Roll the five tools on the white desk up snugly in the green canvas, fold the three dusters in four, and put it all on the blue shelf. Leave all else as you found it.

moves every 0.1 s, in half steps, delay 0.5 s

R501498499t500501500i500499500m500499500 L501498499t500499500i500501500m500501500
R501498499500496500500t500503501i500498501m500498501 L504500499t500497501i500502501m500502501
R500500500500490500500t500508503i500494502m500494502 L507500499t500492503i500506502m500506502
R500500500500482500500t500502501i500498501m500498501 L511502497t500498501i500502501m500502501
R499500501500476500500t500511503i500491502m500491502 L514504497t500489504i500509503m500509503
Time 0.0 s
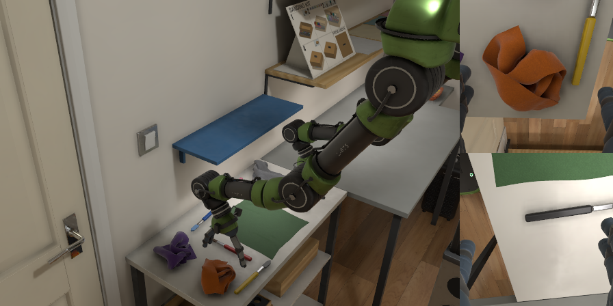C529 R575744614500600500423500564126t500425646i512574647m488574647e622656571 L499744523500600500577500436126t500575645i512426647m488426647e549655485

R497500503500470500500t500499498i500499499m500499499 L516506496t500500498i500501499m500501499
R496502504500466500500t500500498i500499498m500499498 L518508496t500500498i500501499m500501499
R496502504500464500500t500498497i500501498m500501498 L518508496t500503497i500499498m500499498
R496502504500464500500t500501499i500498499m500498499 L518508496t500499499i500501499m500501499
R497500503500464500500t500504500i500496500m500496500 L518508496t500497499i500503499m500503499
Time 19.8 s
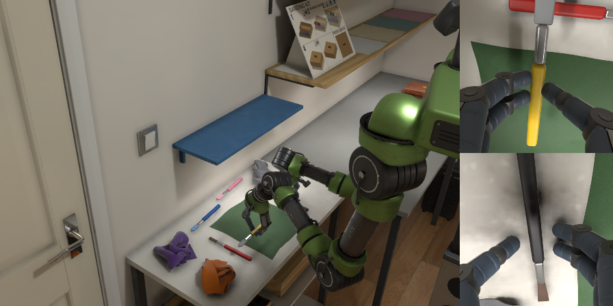C529 R562766624500600500439500421033t500474646i512524647m488524647e624709562 L525753563500600500421500561009t500514645i512488647m488488646e576715476

Rt500506500i500495500m500495500
Rt500506500i500495500m500495500
Rt500506500i500495500m500495500
Rt500506500i500495500m500494500
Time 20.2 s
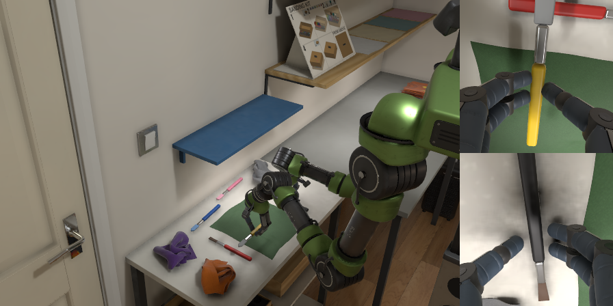C529 R562766624500600500439500421022t500479646i512519647m488518647e624709562 L525753563500600500421500561009t500514645i512488647m488488646e576715476

Rt500502499i500499499m500499499
Rt500506497i500496498m500496498
Rt500511494i500492496m500492496
Rt500514494i500490496m500490496
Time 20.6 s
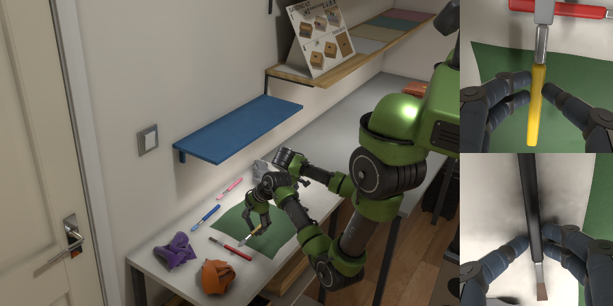C529 R562765624500600501439500421012t500484646i512514647m488513647e624709562 L525753563500600500421500561009t500514645i512488647m488488646e576715476

hold
hold
R503482500500492500500 L507500510
R506466503500484500500m500490496 L512502524
R508452506501474499500 L518504536
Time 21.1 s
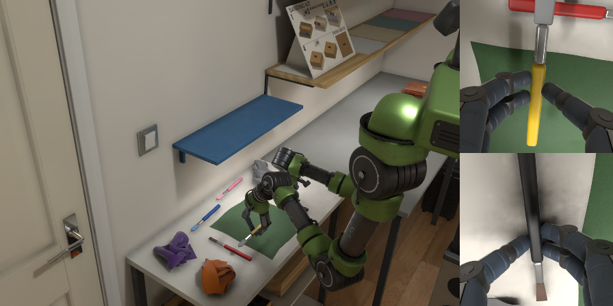C529 R562766624500600500439500421009t500486645i512512646m488512646e624709562 L525753563500600500421500561009t500514645i512488647m488488646e576715476

R510450507501468499500 L522504543
R510456507500462500500 L522506543
R508466506500460500500 L522508543
R507476504500458500500 L522510543501500501500
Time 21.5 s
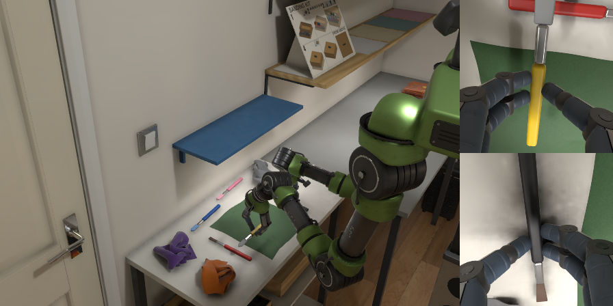C529 R562764624500600500442500419009t500486645i512512646m488512646e625709562 L526753564500600500421500561009t500514645i512488647m488488646e576715477

R508484503500458500500 L521512541
R508488503500456500500 L521512539
R508488503500458500500 L521512539
R507490502501458501500 L521512539
